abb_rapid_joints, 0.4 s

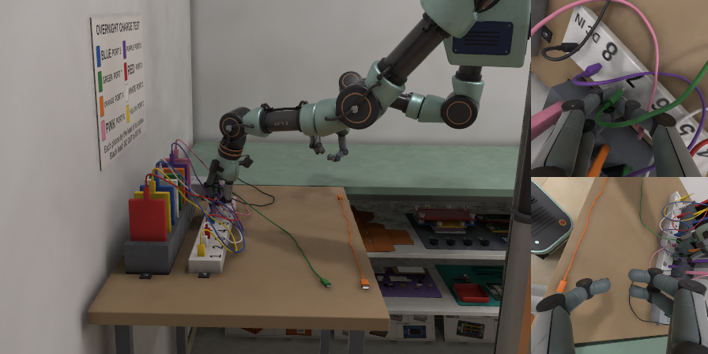R joints 0 6 103 43 -92 -43, 447 -123 998, 13 61 -78, 61 57 55, 22, tips 0 -20 130, 12 19 131, -12 19 130. L joints 33 -7 49 0 -62 -27, 656 149 914, 33 -11 -94, -81 47 -34, 0, tips 0 2 141, 12 -13 148, -12 5 142. Torso joints 908. Base. Camera -14 1447 1398, 36 -89 -27, -92 -38 1
T_ROB_R: MoveAbsJ [0.1,5.6,103.4,42.9,-92.1,-42.8], vmax, fine, tool0;
T_ROB_R: g_MoveTo 21.8;
T_ROB_R: Set_thumb [0.0,-19.8,129.6];
T_ROB_R: Set_index [11.5,19.0,130.8];
T_ROB_R: Set_middle [-11.5,19.1,130.4];
T_ROB_L: MoveAbsJ [33.2,-6.6,48.6,-0.4,-62.2,-26.7], vmax, fine, tool0;
T_ROB_L: g_MoveTo 0.0;
T_ROB_L: Set_thumb [0.0,1.8,140.8];
T_ROB_L: Set_index [11.5,-12.6,148.3];
T_ROB_L: Set_middle [-11.5,5.4,142.1];
Set_torso [908.4];
Set_base [0.0,0.0,0.0];

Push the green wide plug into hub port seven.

T_ROB_R: MoveAbsJ [0.0,5.6,103.6,42.9,-92.2,-42.7], vmax, fine, tool0;
T_ROB_R: g_MoveTo 22.0;
T_ROB_R: Set_index [11.5,18.8,130.8];
T_ROB_R: Set_middle [-11.5,19.6,130.3];
T_ROB_L: MoveAbsJ [32.1,-6.8,50.6,-0.8,-63.7,-26.7], vmax, fine, tool0;
T_ROB_L: g_MoveTo 0.4;
T_ROB_L: Set_thumb [0.0,-18.6,127.5];
T_ROB_L: Set_index [11.5,18.4,132.0];
T_ROB_L: Set_middle [-11.5,20.1,133.5];
Set_base [-0.1,0.0,0.0];
